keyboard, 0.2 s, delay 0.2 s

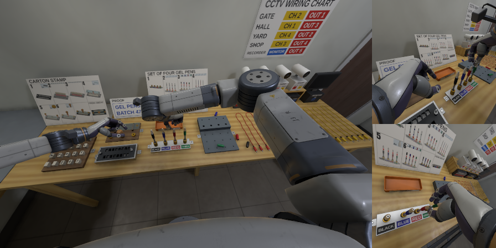R -70 471 406, 0 100 0, 53 0 85, 19, tips 15 30 124, 23 63 126, 7 64 125, -10 41 66, -22 39 60. L -305 476 372, 72 68 12, -13 30 -94, 10, tips 15 -29 124, 15 -64 125, 7 -44 74, -10 -40 66, -21 -39 60. Base. Head -7 49. Camera 650, 0 75 66, 100 0 0

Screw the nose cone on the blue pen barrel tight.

R> a2 q8
